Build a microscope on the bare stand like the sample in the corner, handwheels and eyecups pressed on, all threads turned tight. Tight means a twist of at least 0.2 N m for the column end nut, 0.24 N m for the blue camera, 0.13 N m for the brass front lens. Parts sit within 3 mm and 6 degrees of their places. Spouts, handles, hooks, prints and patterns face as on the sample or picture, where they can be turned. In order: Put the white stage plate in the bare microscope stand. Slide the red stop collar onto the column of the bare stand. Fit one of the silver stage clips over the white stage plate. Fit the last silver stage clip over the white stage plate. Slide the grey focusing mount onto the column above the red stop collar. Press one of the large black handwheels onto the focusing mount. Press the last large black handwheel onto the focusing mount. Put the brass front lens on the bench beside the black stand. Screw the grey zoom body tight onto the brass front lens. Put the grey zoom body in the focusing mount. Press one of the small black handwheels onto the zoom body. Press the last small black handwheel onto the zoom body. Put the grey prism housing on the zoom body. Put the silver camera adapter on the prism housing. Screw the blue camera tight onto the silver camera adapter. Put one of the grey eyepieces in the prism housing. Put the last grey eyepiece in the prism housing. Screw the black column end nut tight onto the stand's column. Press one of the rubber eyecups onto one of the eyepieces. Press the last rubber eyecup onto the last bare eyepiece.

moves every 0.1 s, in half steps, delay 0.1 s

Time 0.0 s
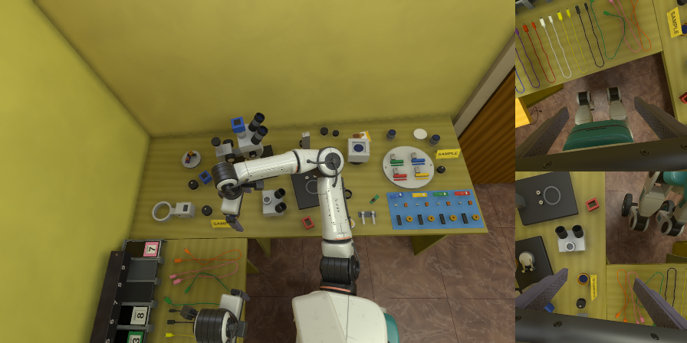C563 R454740333500600500482500402128e522697351 L456728245500600500518500598128e454674171

hold
R500496500 L500496500
R500486500e500486500 L500486500e500486500
R500472500e500472500 L500474500e500472500
R500462500e500462500 L500462500e500462500
R500452500e499456498 L500452500e501458502
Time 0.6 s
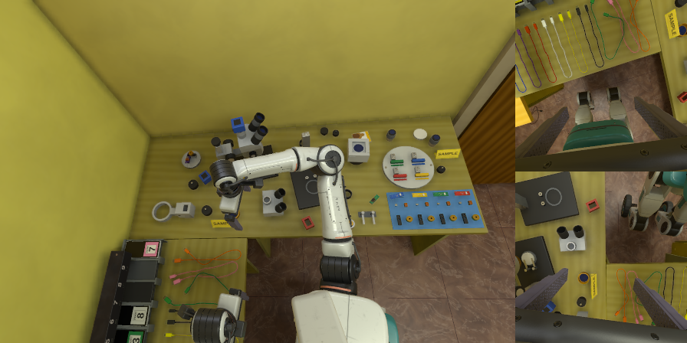C563 R454734333500600500482500402128e522692351 L456722245500600500518500598128e455668171

R500448500e499454498 L500448500e501456502
R500456500e500458500 L500456500e500458500
R500462500e500460500 L500460500e500458500
R500458500e500458500 L500458500e500458500
R500456500e500458500 L500458500e500458500
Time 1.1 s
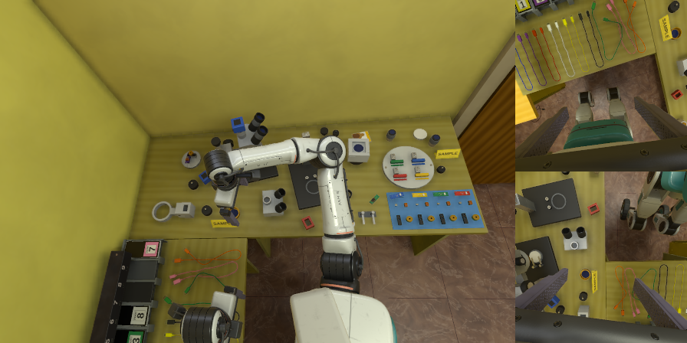C563 R454721333500600500482500402128e522680351 L456709245500600500518500598128e455657171

R500460500e500460500 L500460500e500458500
R500460500e500460500 L500460500e500460500
R500462500e500460500 L500460500e500460500
R500460500e500460500 L500460500e500460500
R500462500e500460500 L500462500e500460500
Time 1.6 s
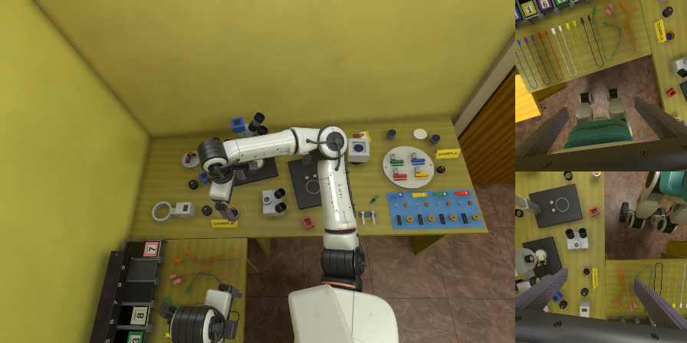C563 R454710333500600500482500402128e522668351 L456698245500600500518500598128e455645171

R500464500e501462502 L500464500e499460498
R500472500e502464503 L500472500e496462498
R500484500e502476503 L500484500e496474498
hold
hold
